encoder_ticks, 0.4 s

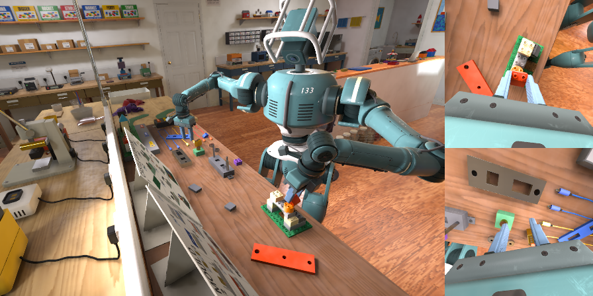R joints 84 122 -92 123 -91 87 0, 186 -519 98, -8 0 -100, 1 -100 0, 43. L joints 70 45 -66 107 -85 92 -51, 414 131 126, -14 -31 -94, -93 36 2, 30. Torso joints 436. Base. Camera 983 290 583, -72 -53 -45, -57 82 -6
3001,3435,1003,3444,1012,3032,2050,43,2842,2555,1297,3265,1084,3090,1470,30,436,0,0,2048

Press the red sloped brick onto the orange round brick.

2976,3566,977,3370,1021,3069,2013,43,2853,2517,1270,3237,1090,3101,1379,1,437,0,0,2048
